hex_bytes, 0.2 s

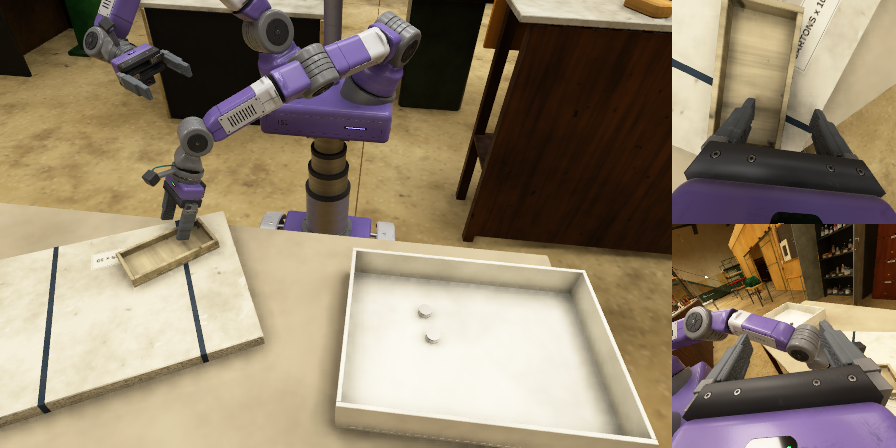R -348 405 889, 79 7 -61, -61 15 -78, 94. L -357 698 755, -32 91 -26, -63 0 78, 77. Camera 763, 2 67 74, 100 -3 0

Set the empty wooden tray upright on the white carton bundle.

8008008008008008000007FA80069A800800800002
